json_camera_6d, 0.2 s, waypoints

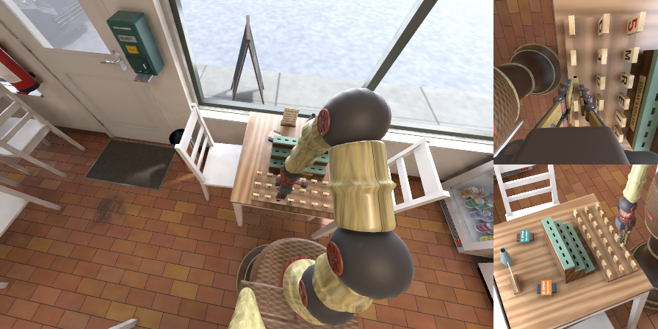R 180 160 965, 0 51 86, 17 -85 50, 11. Base. Camera 1757, 0 -51 -86
{"arm": {"position": [0.180, 0.160, 0.965], "rotation": [-0.986, -0.146, 0.083, 0.168, -0.849, 0.501], "gripper": 0.011}, "base": [0.000, 0.000, 0.000]}

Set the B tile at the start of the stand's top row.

{"arm": {"position": [0.181, 0.116, 0.959], "rotation": [-0.986, -0.146, 0.084, 0.168, -0.847, 0.504], "gripper": 0.000}, "base": [0.000, 0.000, 0.000]}
